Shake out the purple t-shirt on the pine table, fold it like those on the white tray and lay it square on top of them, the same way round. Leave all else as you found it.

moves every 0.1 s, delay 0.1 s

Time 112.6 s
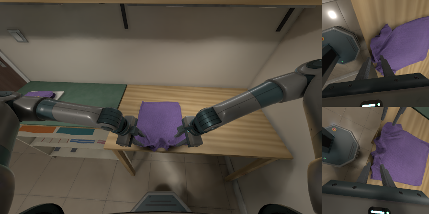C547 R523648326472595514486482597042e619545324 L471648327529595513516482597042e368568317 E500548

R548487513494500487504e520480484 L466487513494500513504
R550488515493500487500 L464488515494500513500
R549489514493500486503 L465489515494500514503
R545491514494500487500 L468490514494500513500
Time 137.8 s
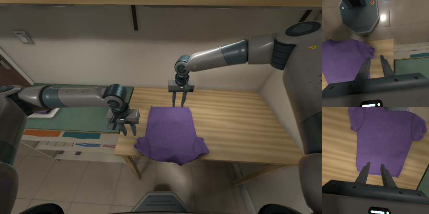C547 R525634376500600500400500501040e592531336 L460639330500600500400500501038e375570322 E500548

L509499495 B503506500
hold
L504499497
hold
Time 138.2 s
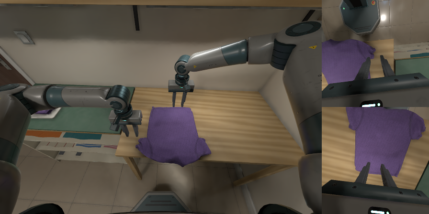C547 R525634376500600500400500501040e592531336 L462639329500600500400500501038e378570323 E500548

hold
hold
hold
hold
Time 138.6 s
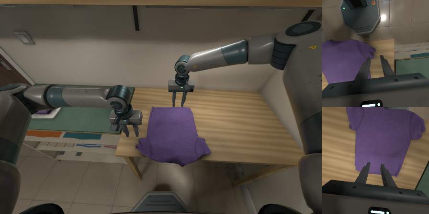C547 R525634376500600500400500501040e592531336 L462639329500600500400500501038e377570323 E500548

hold
hold
R501498499e499504500 L501498499e500502501
Re500506499 Le500504502
Re501509498 L500498499e500506502
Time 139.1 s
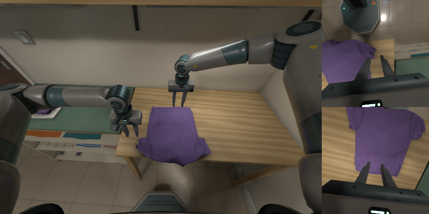C547 R525633376500600500400500501040e592531336 L462638329500600500400500501038e377569324 E500548

R500498499e501510498 Le500507502
Re501511498 Le500508502
Re501511497 Le501508503
Re501513497 Le501510503
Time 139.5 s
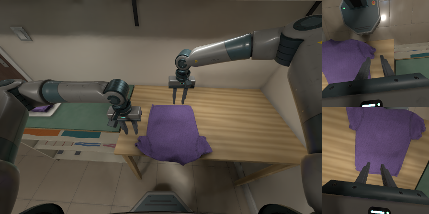C547 R525626376500600500400500501040e593527335 L462631329500600500400500501038e377565324 E500548

Re501513497 Le501510503
Re500513497 Le501509503
Re500514497 Le501509503
Re500514496 Le501510502
